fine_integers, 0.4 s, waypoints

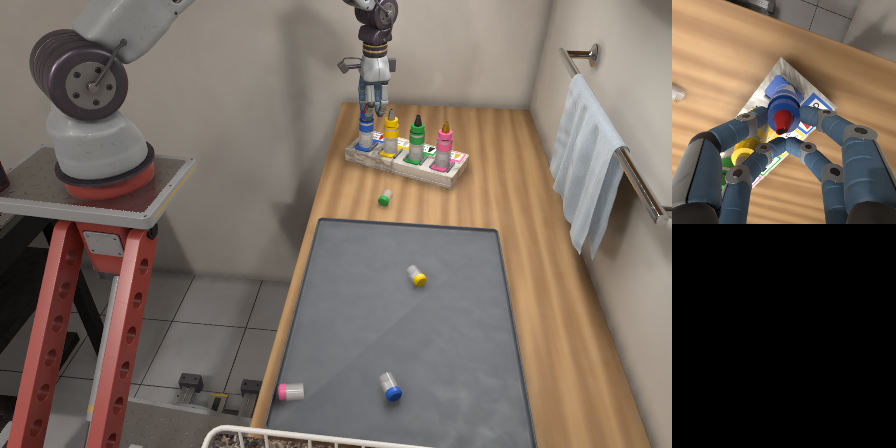R 688 -429 135, -1 0 -100, 92 38 -1, 26, tips 19 -21 146, 18 21 146, -18 7 146, -18 -3 146. Base. Camera -582 -596 739, 78 17 -60, 20 -98 -1
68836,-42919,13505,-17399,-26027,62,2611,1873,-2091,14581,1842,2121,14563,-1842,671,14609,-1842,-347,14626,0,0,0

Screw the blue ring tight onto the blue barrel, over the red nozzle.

67255,-42849,13447,-27436,-15042,-13,1165,1875,-647,14069,1842,25,13800,-1842,-1574,13434,-1842,1948,13360,9,0,-1
